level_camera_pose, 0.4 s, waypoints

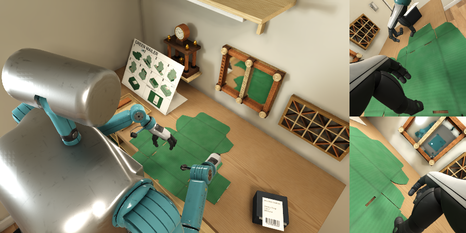R 173 950 576, 14 97 19, 58 -23 78, 36, tips 16 11 115, 15 82 116, 6 43 74. L -51 942 693, 5 100 0, -98 5 21, 56, tips 15 -11 125, 21 -82 126, 4 -82 125. Base. Camera 1000, 0 73 69, 100 0 0
R543737394514597519558477578036t500500500i500500500m500500500 L487736423505600500402505521056t500500500i500500500m500500500 B500500500

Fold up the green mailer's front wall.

R528740387514597522553474581030t499505494i500495495m500501500 L500744420500600500406500533056m500499500
